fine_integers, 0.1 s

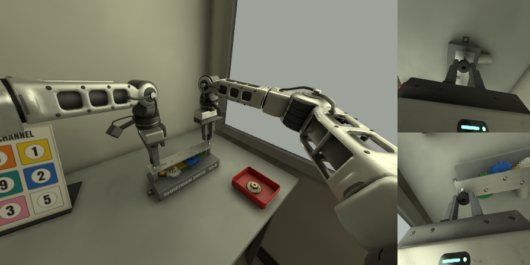R 545 -290 137, 0 -1 -100, -22 97 -1, 25. L 488 -60 136, 0 0 -100, 99 14 0, 25. Base. Camera 122 -40 412, 79 -39 -47, -44 -90 0
54513,-28987,13671,3527,-31166,97,2531,48819,-6027,13587,-20548,-23703,-24,2528,0,0,0

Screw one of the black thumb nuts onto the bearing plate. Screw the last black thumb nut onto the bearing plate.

53798,-29083,12871,3521,-31165,91,33,48722,-5312,12787,-20546,-23719,-18,35,4,1,0
